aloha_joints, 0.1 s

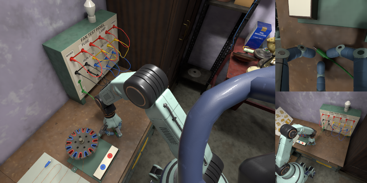R joints 11 33 106 9 54 8, 380 -53 16, -32 16 -94, 84 -41 -35, 26, tips 0 -21 132, 19 10 132, -18 10 133. Torso joints 265. Base. Camera 140 236 852, 26 -58 -77, -88 -46 5
[0.190, 0.568, 1.843, 0.152, 0.941, 0.146, 0.19, 0.000, -0.021, 0.132, 0.019, 0.010, 0.132, -0.018, 0.010, 0.133, 0.265, 0.000, 0.000, 0.000]

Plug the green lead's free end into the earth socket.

[0.195, 0.587, 1.853, 0.170, 0.911, 0.159, 0.18, 0.000, -0.021, 0.132, 0.018, 0.010, 0.132, -0.018, 0.010, 0.132, 0.265, 0.000, 0.000, 0.000]
